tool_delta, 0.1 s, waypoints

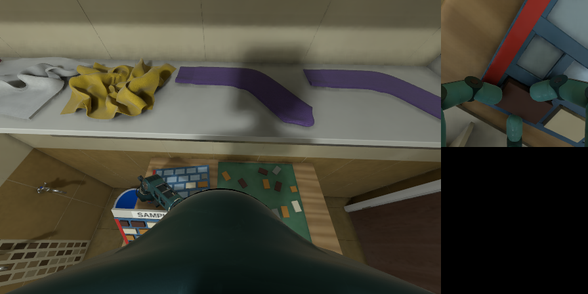R -376 875 215, 0 100 1, 99 0 13, 36, tips 0 -24 134, 24 14 137, -24 14 137. Base. Head 0 57. Camera 892, 0 84 54, 100 0 0

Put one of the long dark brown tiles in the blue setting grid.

R500500501499499499485t500501500i491495495m510495495 B501500500 E501500
